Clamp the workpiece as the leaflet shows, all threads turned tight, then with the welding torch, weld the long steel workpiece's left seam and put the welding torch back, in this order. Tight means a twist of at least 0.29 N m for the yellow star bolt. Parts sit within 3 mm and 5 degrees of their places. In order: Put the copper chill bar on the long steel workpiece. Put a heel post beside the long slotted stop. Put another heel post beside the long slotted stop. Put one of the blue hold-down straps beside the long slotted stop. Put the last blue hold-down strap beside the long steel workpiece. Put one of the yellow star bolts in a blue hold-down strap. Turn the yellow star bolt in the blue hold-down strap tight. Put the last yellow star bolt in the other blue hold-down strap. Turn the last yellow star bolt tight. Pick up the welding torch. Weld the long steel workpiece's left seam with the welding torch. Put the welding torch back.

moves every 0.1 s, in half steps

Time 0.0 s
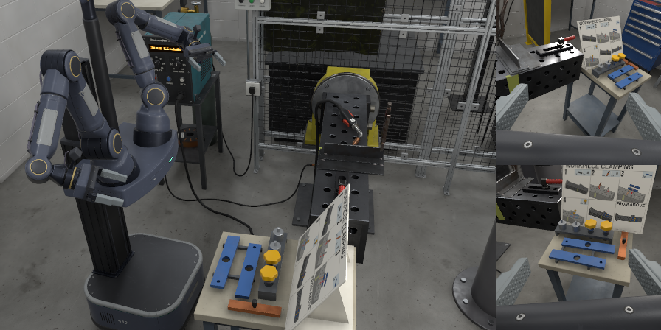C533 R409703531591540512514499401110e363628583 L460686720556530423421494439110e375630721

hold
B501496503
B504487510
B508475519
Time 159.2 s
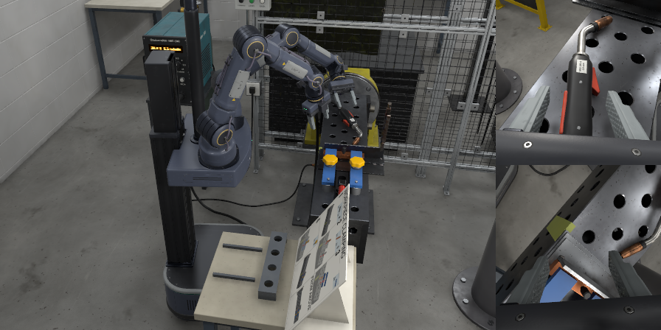C533 R567730679521595525575468559066e498630633 L609747749520555419402505479062e538672769

L497564493
L498542496
L497520498500500500500
L498506499
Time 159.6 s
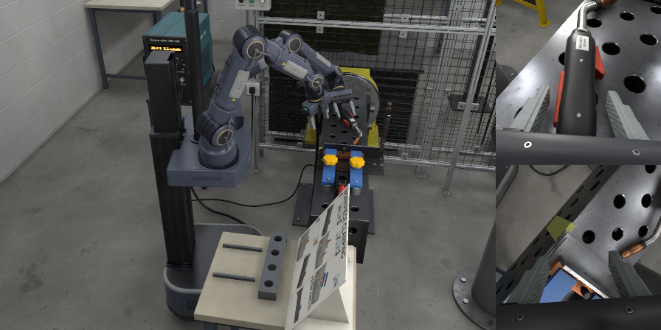C533 R567730679521595525575468559066e498630633 L608760748520555419402505479062e541678770

L498498499
hold
L498498499500500500460
L498498499500500500460
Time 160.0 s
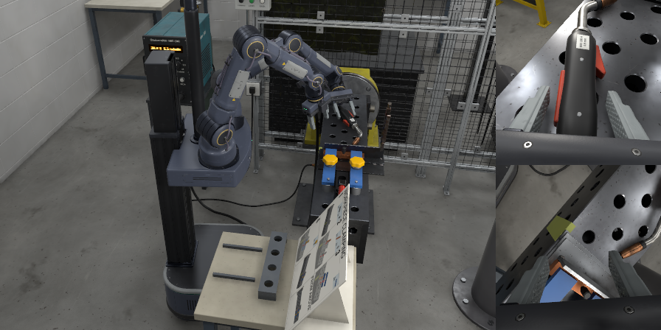C533 R567730679521595525575468559066e498630633 L609760748520555419402505479062e541678770

L497498498500500500460
L497496498500500500460
L498496496500500500460
hold
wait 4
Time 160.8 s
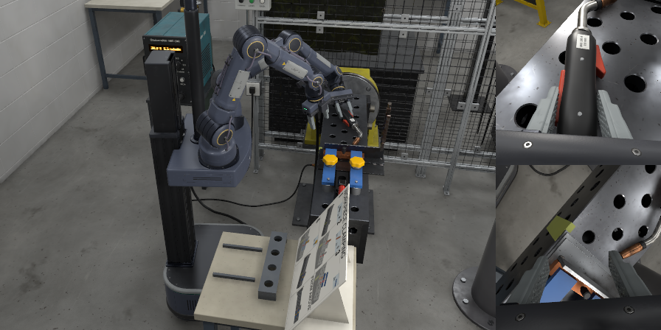C533 R567730679521595525575468559066e498630633 L608760748520555419402504479040e541678770

L498472499502502494500e496484492
L497448498503502485500e486462493
L493428493502504475500
L484424492501506469500
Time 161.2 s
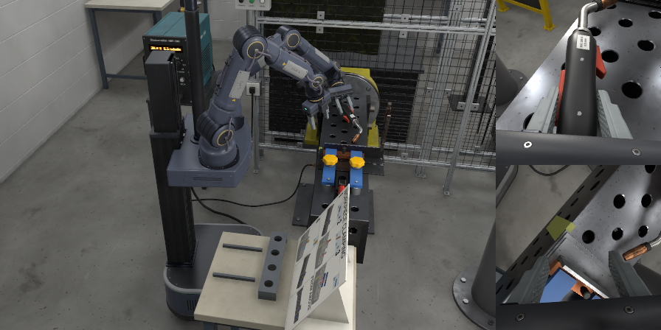C533 R567730679521595525575468559066e498630632 L608753748524555420403514480040e538671769

L475440491503508466500
L469462489503508466500
L464476486503506466500
L464476486501506465500
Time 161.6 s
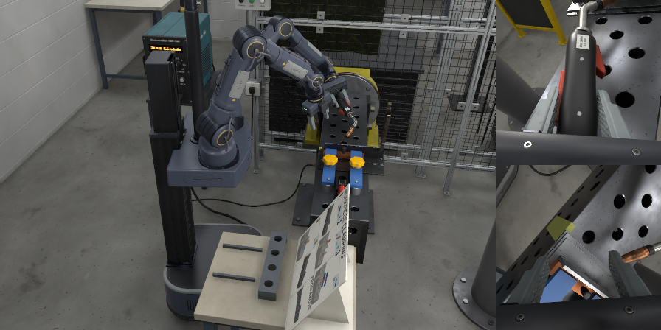C533 R567730679521595525575468559066e498630633 L602744745533550420409538485040e529661772

L464476486504506464500
L464478486504508464500
L462478485503508466500
L462478485503506466500
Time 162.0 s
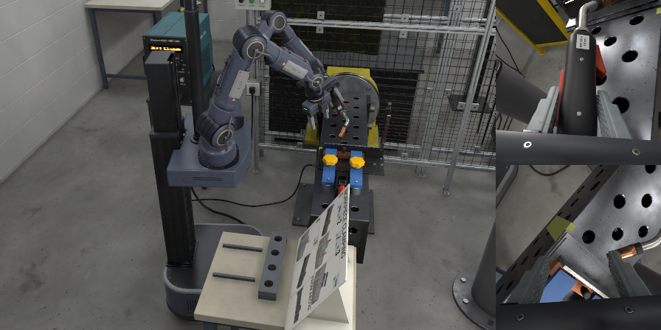C533 R567730679521595525575468559066e498630633 L595741743541542419421560491040e522656775

L464478486503506466500
L462478485504506464500
L462478485504508464500
L463480483504506464500
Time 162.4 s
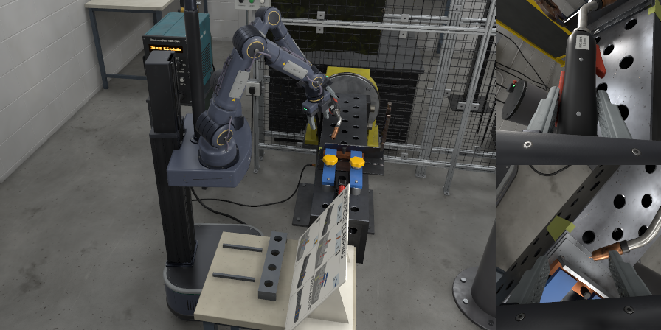C533 R567730679521595525575468559066e498630633 L588737740547533419437578496039e517653778

L466490482503506466500
L472504481502506468500
L480518480502506475500
L488522482502504482500
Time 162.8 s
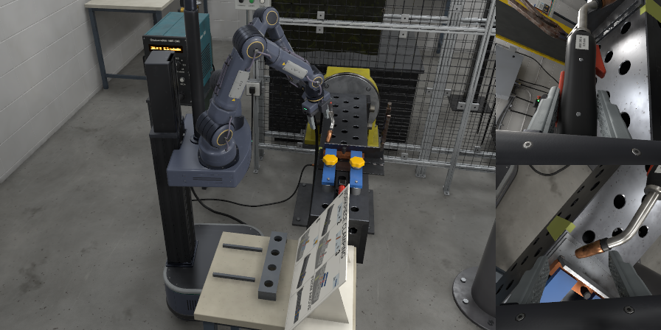C533 R567730679521595525575468559066e498630633 L583739736551524417456590500039e516655782

L493514488500502488500
L496506492
hold
hold
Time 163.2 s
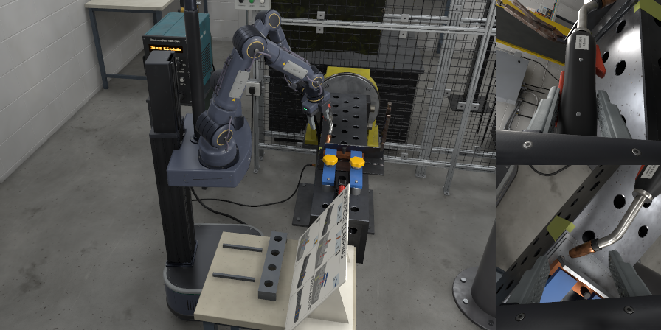C533 R567730679521595525575468559066e498630633 L582741735551522417460592500039e517658783

L498494499501500498500
hold
hold
hold
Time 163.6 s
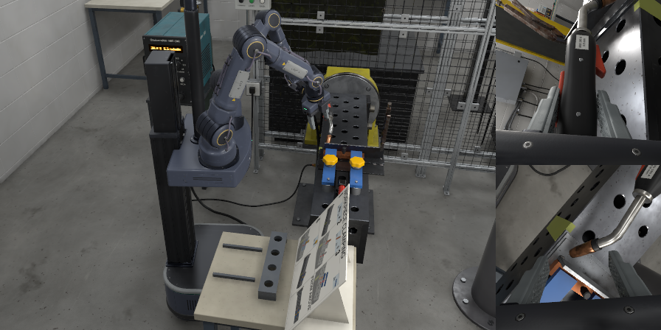C533 R567730679521595525575468559066e498630633 L582741735551522417461592501039e517658783

hold
hold
hold
hold
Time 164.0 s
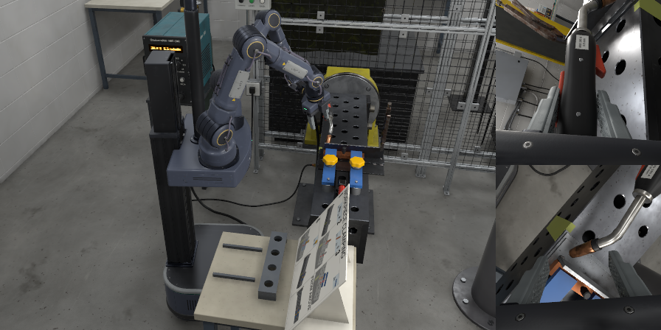C533 R567730679521595525575468559066e498630633 L582741735551522417461592501039e517658783

hold
hold
hold
R492502509506500494500 L495498497499502494500
R485506519513502487500 L493502493
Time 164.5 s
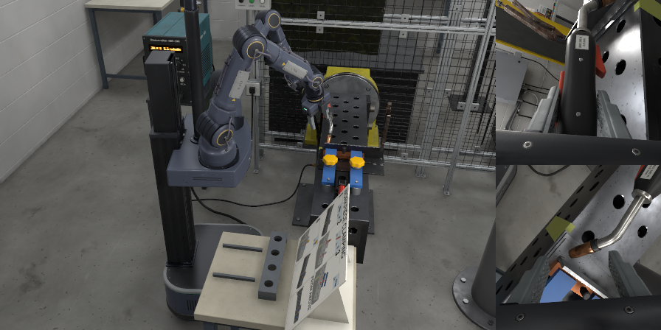C533 R567730680522594526574466558066e498630632 L582742735551522417462592501039e518658783

R477510531519504482500 L493504493500502493500
R474510540523504477500 L494502491498502492500
R470512545526504474500 L493502493498502492500
R471512543526506474500 L493502493
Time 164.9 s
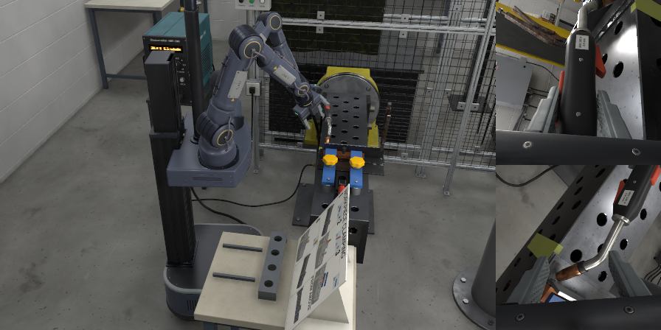C533 R562733688537584539569447549066e495629630 L581743733551519416466594500039e519661784

R477512542526506474500 L494500494501500496500
R483512544526506474500 L498496496499500497500
R494512542528506475500
R504510541529506474500
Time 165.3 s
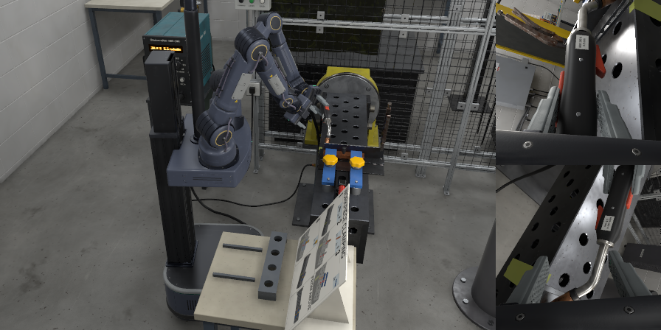C533 R559736698553568552559427535066e502632630 L581744733551518416467594500039e519661785

R515510539528506473500e572538528
R522512539526506474500
R528512538525504476500
R530510534524504478500
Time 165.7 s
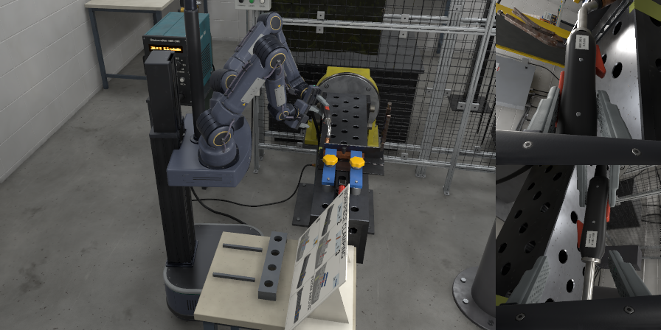C533 R563738705564549559548414520066e517641637 L581744733551518416467594500039e519661785

R531508530523504477500
R528508530522504478500
R522508524518504483500
R516506515513504487500
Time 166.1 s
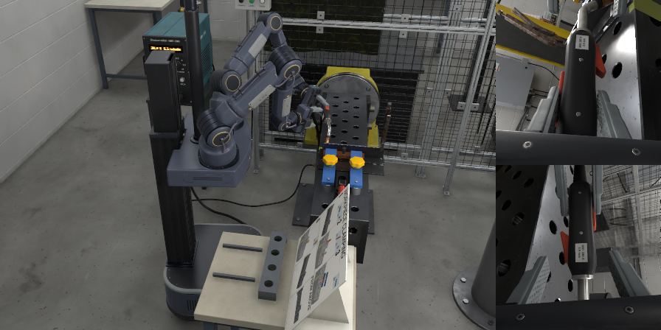C533 R570741712572528564534406503066e529653643 L581744733551518416467594500039e519661785

R507502507507502493500 L497496498
hold
hold
hold
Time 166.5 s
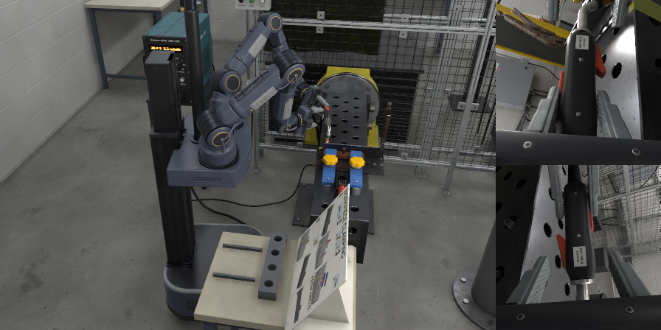C533 R571741714573524564531405500066e531656645 L581744733551518416467594500039e519661785

R512502510 L498494499499500497500
R526506522 L498492499
R533510529500502500500 L498492499501502496500
R536510529e508516524
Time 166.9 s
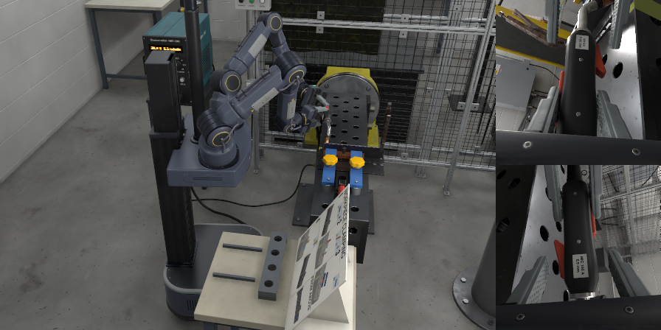C533 R576743718574523563531405500066e532658647 L581744733551517416468595501039e519662785

R533510526 L497494498
R529506521 L497494498498500499500
R514504512
hold
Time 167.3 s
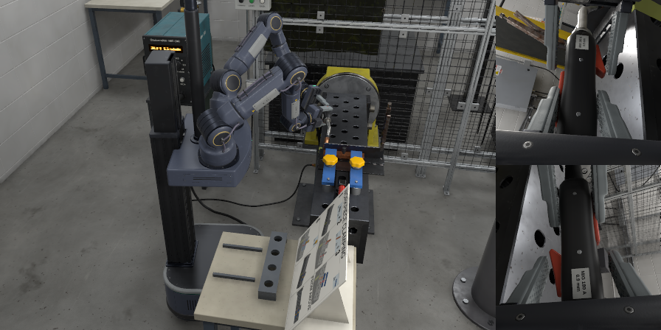C533 R582745723574524563531405500066e534661650 L581743733550517415469595500039e519662785

R497498498
hold
R498498499500500500475
hold
R497498498
hold
